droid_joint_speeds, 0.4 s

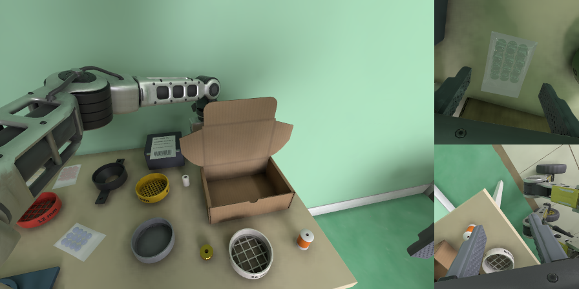R joints 146 52 -126 137 -60 76 150, 279 -186 191, 0 -1 -100, -98 -20 0, 52. L joints 93 28 -105 58 106 -82 -115, 558 211 53, -10 -8 -99, 61 -79 0, 82. Torso joints 350. Base. Head 20 37. Camera 122 30 438, 75 27 -60, 34 -94 0

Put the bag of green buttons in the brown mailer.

[0.00, 0.00, 0.00, 0.00, 0.00, 0.00, 0.00, 0.53, -0.10, -0.05, -0.12, -0.07, 0.04, 0.17, -0.05, 0.25, -0.001, 0.000, 0.000, 0.000, 0.00, 0.00]
